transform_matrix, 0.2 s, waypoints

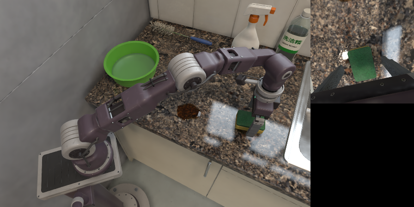R 663 -16 37, 0 0 -100, 55 84 0, 110. Camera 291 -303 716, 8 56 -82, 96 -27 -9
matrix: -0.836 0.549 -0.004 0.663 0.549 0.836 0.002 -0.016 0.005 0.000 -1.000 0.037; gripper: 0.110

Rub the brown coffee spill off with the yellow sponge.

matrix: -0.836 0.549 -0.004 0.663 0.549 0.836 0.002 -0.016 0.005 0.000 -1.000 0.025; gripper: 0.070
